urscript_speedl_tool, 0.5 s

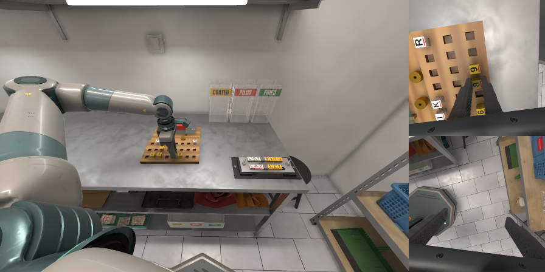R 571 312 -27, 0 100 0, 91 0 -41, 128. L -152 508 450, 0 100 0, 0 0 -100, 20. Base. Head 24 41. Camera 550, 0 66 76, 100 0 0

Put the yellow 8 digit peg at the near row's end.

speedl(in_tool([0.000, -0.001, 0.000, 0.00, 0.00, 0.00]), a=5) # right
rq_move(0) # right
speedl(in_tool([0.018, 0.003, -0.070, 0.00, 0.00, 0.00]), a=5) # left
rq_move(255) # left
set_base([0.000, 0.000, 0.000])
set_head([0.00, 0.00])
